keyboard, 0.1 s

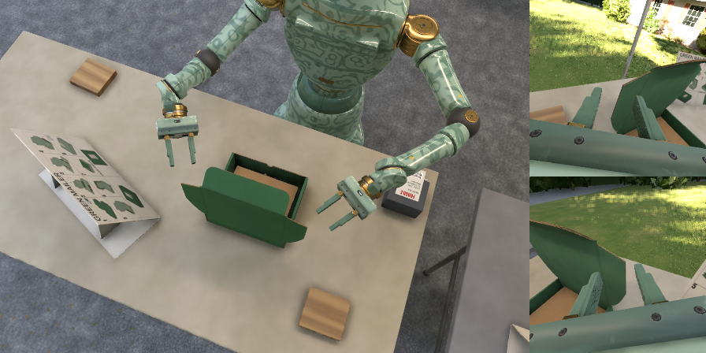R -212 1110 543, 18 26 -95, -96 -17 -23, 48. L 182 1118 379, -82 22 -53, -55 -3 83, 46. Base. Camera 2140, 1 91 41, 100 -1 0

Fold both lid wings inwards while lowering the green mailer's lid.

R> a6 f2 s1 l3 L> a1
